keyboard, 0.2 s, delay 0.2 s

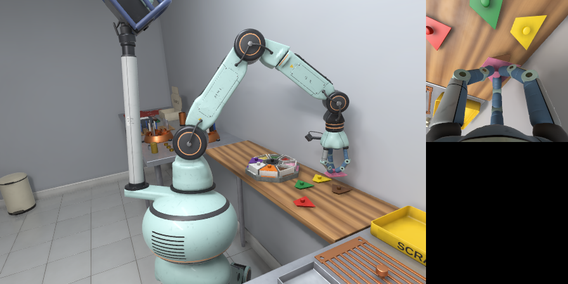R 410 424 914, 2 100 0, 91 -2 41, 10, tips 0 -14 145, 11 6 144, -11 7 144. Camera 512, -3 29 96, 100 9 0

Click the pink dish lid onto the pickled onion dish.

> a26 f2 w46 e9 x10
